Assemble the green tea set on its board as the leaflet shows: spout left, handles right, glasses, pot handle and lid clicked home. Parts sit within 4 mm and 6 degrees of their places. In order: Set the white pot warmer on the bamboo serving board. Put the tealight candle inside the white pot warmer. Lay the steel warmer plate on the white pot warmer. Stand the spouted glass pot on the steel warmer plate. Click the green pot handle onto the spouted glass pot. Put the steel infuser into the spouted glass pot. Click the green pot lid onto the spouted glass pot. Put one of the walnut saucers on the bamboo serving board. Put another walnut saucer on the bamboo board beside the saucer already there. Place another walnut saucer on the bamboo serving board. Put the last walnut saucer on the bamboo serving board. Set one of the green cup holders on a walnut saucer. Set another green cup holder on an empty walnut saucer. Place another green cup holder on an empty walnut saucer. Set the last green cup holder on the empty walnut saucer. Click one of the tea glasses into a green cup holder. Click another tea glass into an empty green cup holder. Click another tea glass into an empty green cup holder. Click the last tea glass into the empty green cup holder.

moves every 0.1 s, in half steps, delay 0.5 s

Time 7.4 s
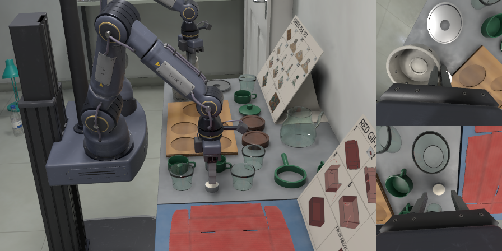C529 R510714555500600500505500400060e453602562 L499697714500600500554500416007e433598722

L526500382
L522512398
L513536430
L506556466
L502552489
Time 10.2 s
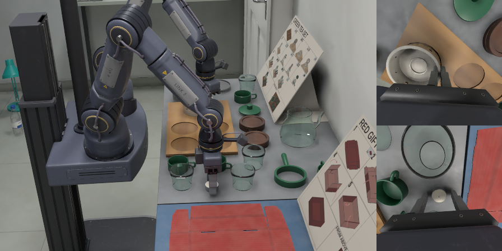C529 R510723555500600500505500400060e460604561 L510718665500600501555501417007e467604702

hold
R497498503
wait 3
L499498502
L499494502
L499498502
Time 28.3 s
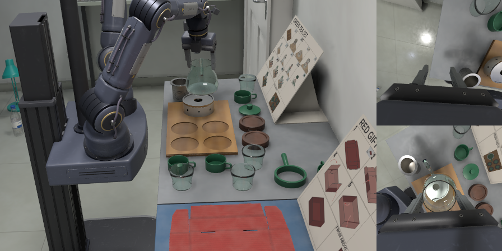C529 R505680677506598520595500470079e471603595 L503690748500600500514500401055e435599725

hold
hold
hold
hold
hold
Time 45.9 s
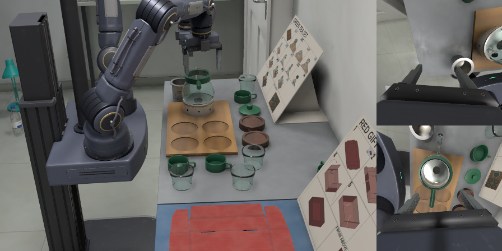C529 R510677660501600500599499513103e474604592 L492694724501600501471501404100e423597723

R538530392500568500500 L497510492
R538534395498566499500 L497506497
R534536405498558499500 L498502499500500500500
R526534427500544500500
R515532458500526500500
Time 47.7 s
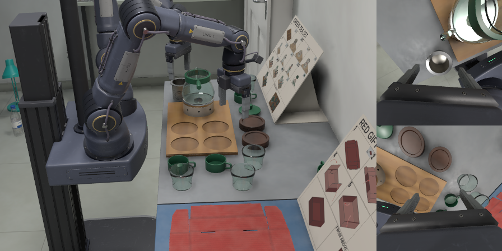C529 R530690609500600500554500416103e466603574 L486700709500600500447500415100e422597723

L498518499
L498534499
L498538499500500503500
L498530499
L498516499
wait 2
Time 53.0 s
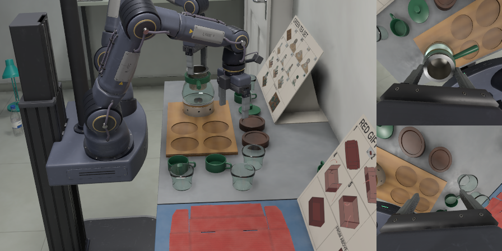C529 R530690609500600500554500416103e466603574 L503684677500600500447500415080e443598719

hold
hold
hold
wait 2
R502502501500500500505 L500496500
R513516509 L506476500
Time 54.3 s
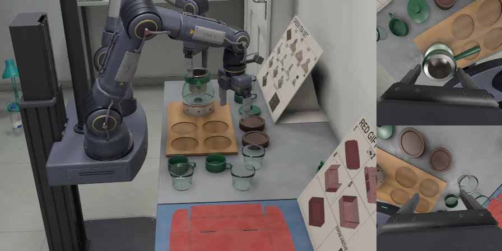C529 R532692610500600500554500416108e470604576 L504681677500600500447500415092e443598719

R513526506 L610550495500476497500
R503514503 L599570496500478497500
R499508502 L582588497500482497500
R499502502 L551592499501488498500
R498500499 L527586500
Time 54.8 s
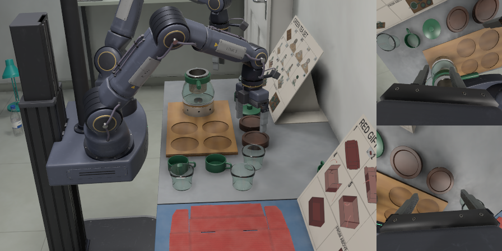C529 R547709618499600499554500416108e487615583 L528681676499600500464500407052e465605712

L508562499498498499500
L500540500
L497522500
L497510500
hold
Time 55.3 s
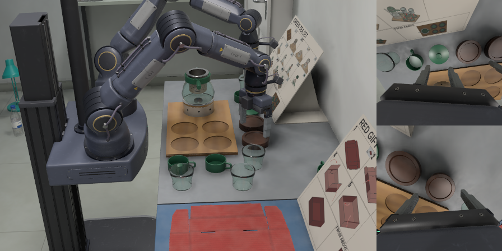C529 R548712618500600500555500416108e488616584 L549702675499600501479501402046e483617706

L499500502
L498500499
L498500499
hold
hold
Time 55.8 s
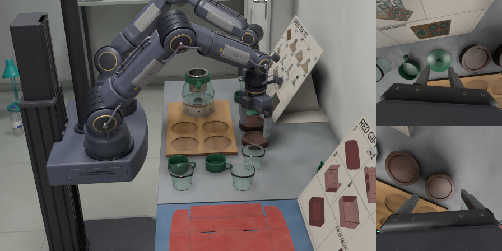C529 R548712618500600500554500416108e488616584 L550710675499600500479500402046e485619706

L500520500501500498500
L502542501
R499500502 L500548500
L499538502498500499500
L497522500
hold
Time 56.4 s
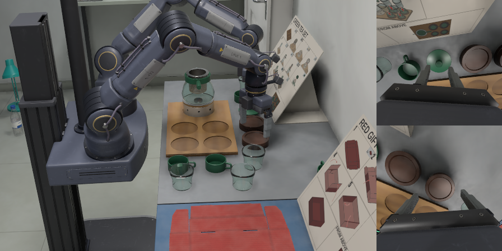C529 R548712618500600500554500416108e488616584 L550711675500600500479500402046e486620706

hold
L498498499500500500465
hold
hold
L499498502
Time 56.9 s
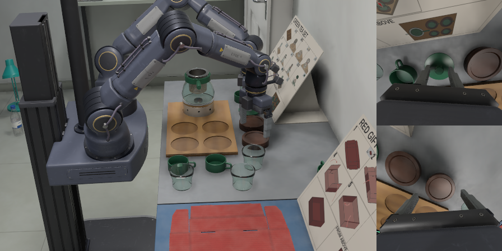C529 R548712618500600500555500416108e488616584 L550720675500600500479500402046e489623705

hold
hold
hold
hold
L497474500
L497444500
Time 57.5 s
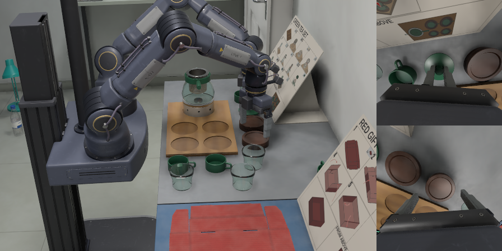C529 R548712618500600500554500416108e488616584 L550720675500600500479500402020e489623705

L498410499
L497390497
L487378499
L475382502
L448394502
L424410503
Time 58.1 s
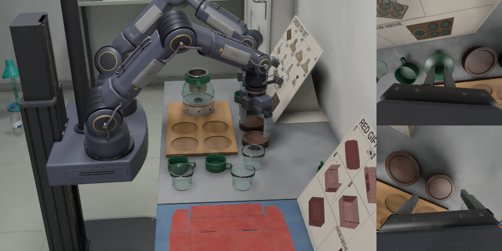C529 R548712618500600500554500416108e488616584 L550710675500600500479500402020e485619706

L400430503
L388450504
L383460504
L383462504
L398470504
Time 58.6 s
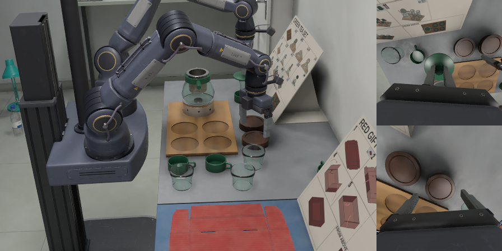C529 R548712618500600500554500416108e488616584 L541681675501600500479500402020e470607708

L416478502
L442492503
L466502502
L482506500
L493506499
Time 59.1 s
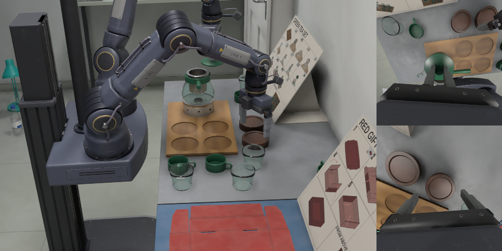C529 R548712618500600500554500416108e488616584 L512670676501600500479500402020e445598716

hold
L497502500
hold
hold
hold
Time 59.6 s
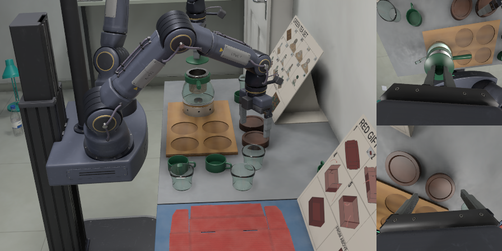C529 R548712618500600500554500416108e488616584 L503670677500600500479500402020e438597718

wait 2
R501516498 L498520499
R505534497 L500538497
R504540495 L501538498
R501532498 L500528500
R497518500 L497522500
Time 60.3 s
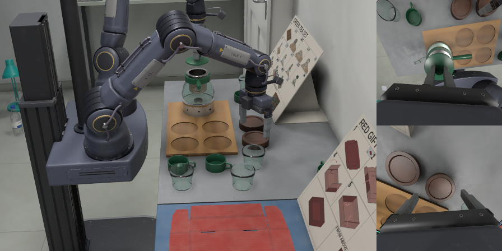C529 R548712618500600500554500416108e488616584 L503671677500600500479500402020e438597718

L497520500
L497518500
L497516500
hold
hold
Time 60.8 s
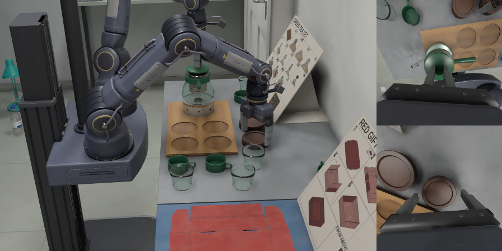C529 R549720618500600500555500416108e492619585 L504679676500600500479500402020e441597718

L497504500
L497500500
L497498500
hold
hold
R497498500501500498473 L497498500500500500514
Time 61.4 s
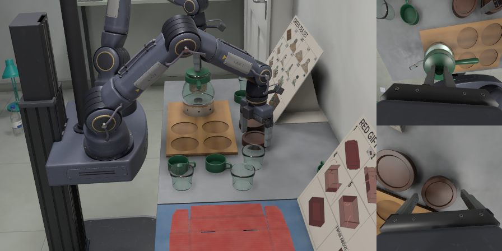C529 R549720618500600500554500416108e492619585 L503681676500600500479500402020e441597717

hold
R498500499500500500500
hold
L500498500
hold
hold
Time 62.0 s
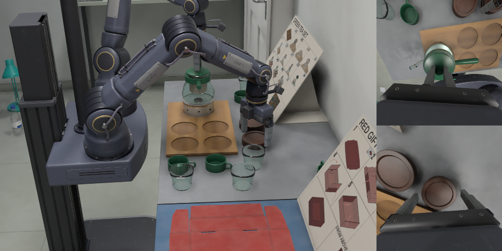C529 R549720618500600500554500416108e491619584 L503681677500600500479500402020e441597718

hold
hold
R497498500500500500490
hold
hold
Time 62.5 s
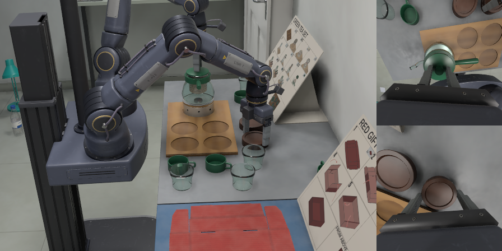C529 R549721618500600500555500416088e492619585 L504681677500600500479500402034e441597717

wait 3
R483478498 L497474500
R460460497 L500450503
R423458494 L504446520
R392468491 L514462542
R386476491 L526492573
R399484492 L537522595
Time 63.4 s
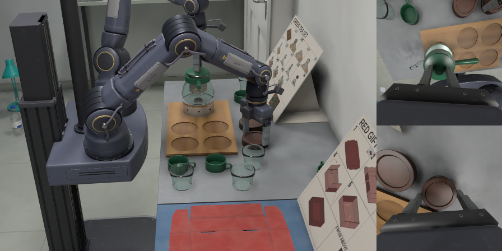C529 R548719618500600500554500416088e490618584 L504679677500600500479500402034e440597718

R427496495 L542538608
R457506497 L543538609
R479510497 L543538612
R491508498 L542538610
R496504499 L538538602
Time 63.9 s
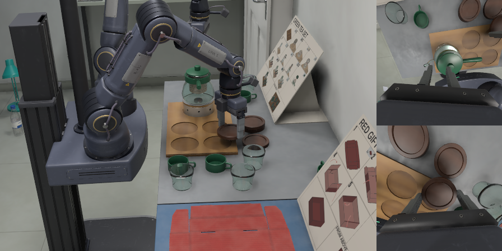C529 R523711616501600500554500416088e473605578 L509673691500600500479500402034e438598720

L533536590
L521534561
L511528533
L504516511
hold
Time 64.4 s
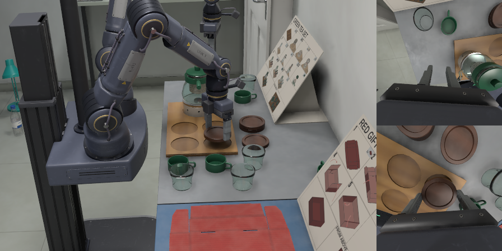C529 R517713615500600500554500416088e470604578 L520684720500600499479499402034e446600723

hold
R500500500
hold
hold
hold
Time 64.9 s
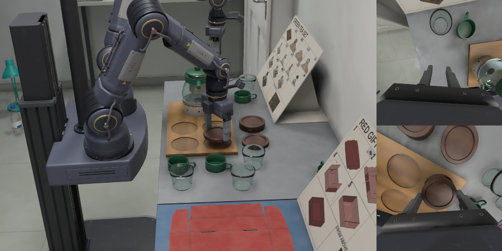C529 R517713615500600500554500416088e470604578 L524690729500600500479500402034e451603725

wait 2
R497514500e513508498
R497530500
R497532500
R498522499
R498516499
R497514500
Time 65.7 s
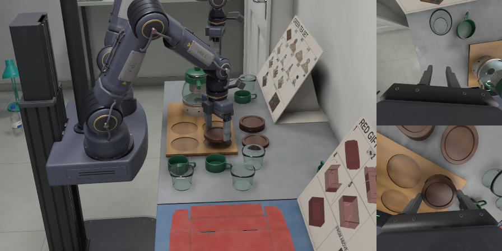C529 R517714615500600500555500416088e471605578 L524690729500600500479500402034e451603725

hold
hold
hold
hold
R498500499501500498510
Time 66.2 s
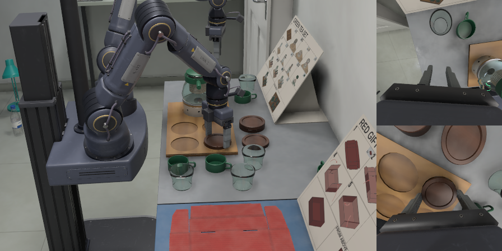C529 R517721615500600500554500416088e475607579 L524690729500600500479500402034e451603725

R498500499501500498508
hold
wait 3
R503484500
R510460501
R537450503500500500512
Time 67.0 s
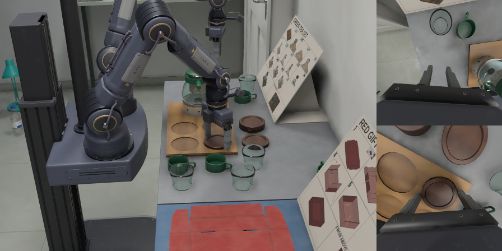C529 R517721615500600500555500416096e475607579 L524690729500600500479500402034e451603725

R577462506
R608480506
R617492509
R600500507
R570508505
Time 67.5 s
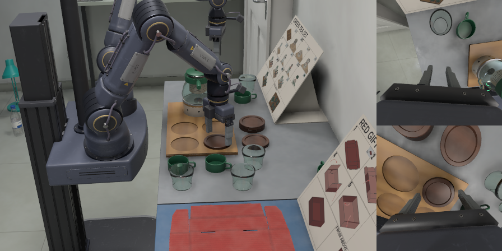C529 R521715616501600500555500416096e473606578 L524690729500600500479500402034e451603725

R537512500
R516510500
R503506500
R500504500
R498502499
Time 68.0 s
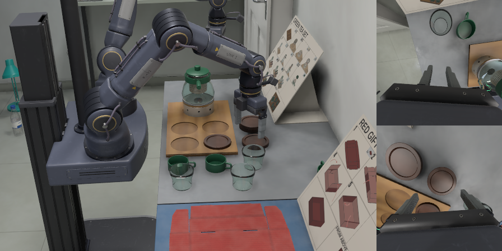C529 R547713618500600500555500416108e488616583 L524690729500600500479500402034e451603725

hold
hold
hold
R498518499
R499538502
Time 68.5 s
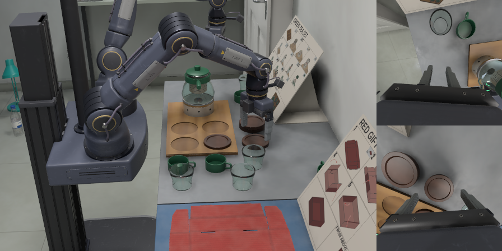C529 R549715618500600500555500416108e490617583 L524690729500600500479500402034e450603725

R499542502
R498532499
R497518497498500499500
R498508499
R499500502500500500500
R498498499500500500473
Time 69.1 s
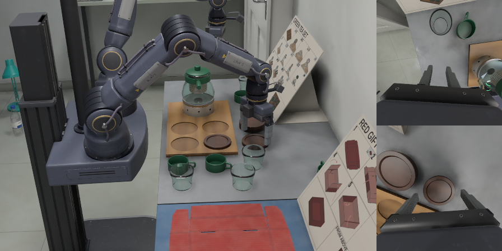C529 R549721618500600500554500416108e492620584 L524690729500600500479500402034e451603725

hold
hold
hold
hold
hold
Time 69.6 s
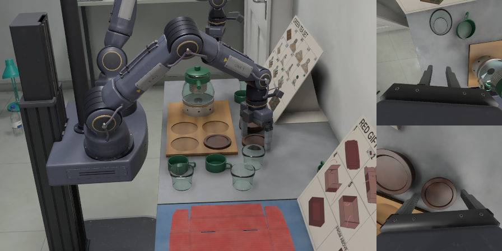C529 R549724618500600500554499416108e493621585 L524690729500600500479500402034e451603725

hold
R499498502500500500490
hold
hold
hold
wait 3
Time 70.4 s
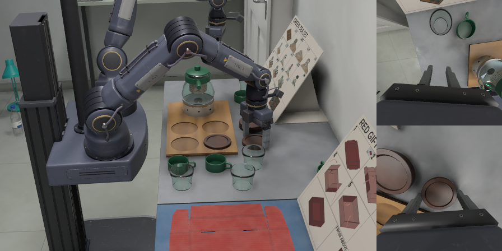C529 R549724618500600499554499416088e493621585 L524690729500600500479500402034e451603725

R491472498 L505504473501502498540
R476446497 L514510444501506496540e514504499
R440436496 L524516412498510493540e525506493
R399444494 L531522391497514492540
R376466493 L535526380497516492540
R366486493 L535526377498514490540
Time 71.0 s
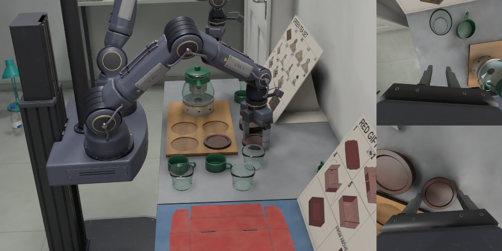C529 R548722618500600499554499416088e492620585 L524690727501600500479500402034e451603724

R363498493 L537526378498514490534
R363498493 L535524377497514492500
R376498493 L535524380497514492500
R388500495 L537526378495516490500
R417506495 L535526377495516490500
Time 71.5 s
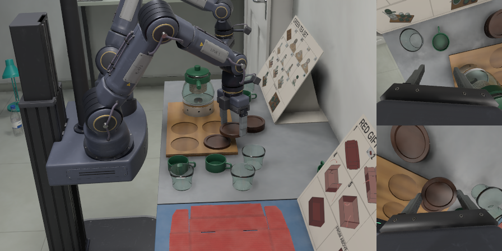C529 R524711617501600500555499416088e473605579 L533697699507600498467500405088e460605719

R449512498 L534524381494514492500
R476512500 L531522394495512493500
R490510502 L526522412495510493500
L517520441497508495500
R497502500 L508518467
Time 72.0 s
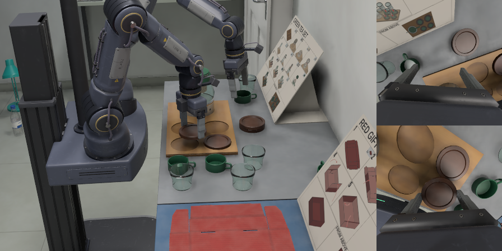C529 R494711615501600499554499416088e455598574 L543704667514599494455501411108e475610707

L502512486500502497500
L500508497
L500504500
L499502502
hold
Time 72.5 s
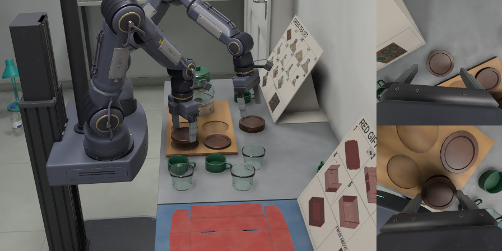C529 R491713615500600500555499416088e455598574 L549710647517598490448500415108e484616695

hold
hold
hold
hold
R499498502502500501500
hold
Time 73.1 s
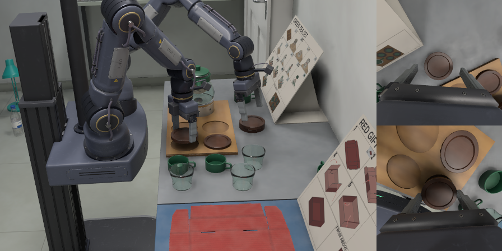C529 R491714615500600500554499416088e455598574 L549711646518598490447501415108e484617695

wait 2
R497516500 L499520502499500502500
R497530500 L500538503
R497530500 L500544503
R497520500 L499534502
R496514502 L497518500
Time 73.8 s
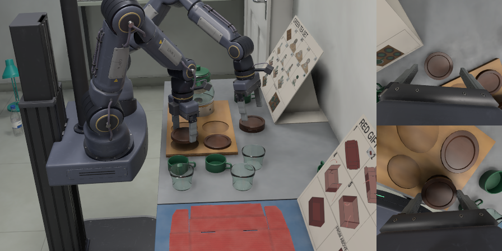C529 R491713615500600500554500416088e455598574 L549711646518598490447501415108e484617695

R497512500
R500508500
hold
R499500502
hold
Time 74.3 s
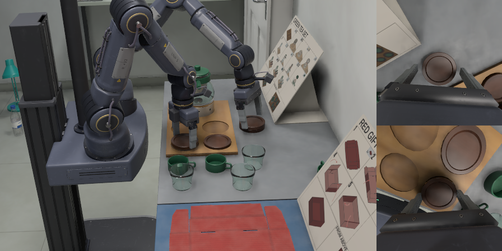C529 R490720615500600500554500416088e461600577 L550720646517598489447500415108e488620694

R499500502500500500510 L499498502498500499473
R497500500500500500508
hold
hold
hold
hold
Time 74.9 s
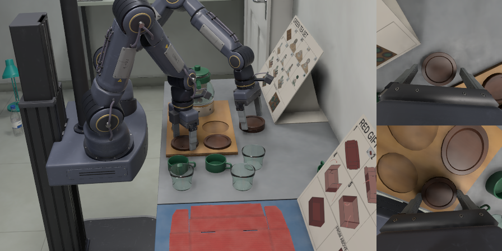C529 R490721615500600500554500416088e462600577 L550720646517598489447500415108e488620694

hold
hold
L497500500500500500491
hold
hold
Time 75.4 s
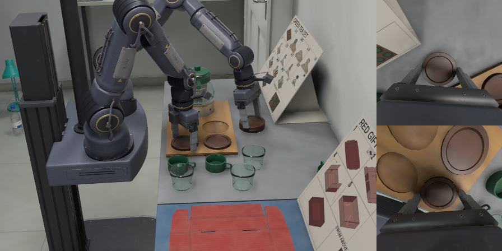C529 R490721615500600500554500416098e462600577 L550720646518598489447500415089e487620694

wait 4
R501470498 L497470500
R509442489 L497436500
R526418464 L498396499
R544414437 L500378500
R557414422 L496370499
R561420418 L483378498
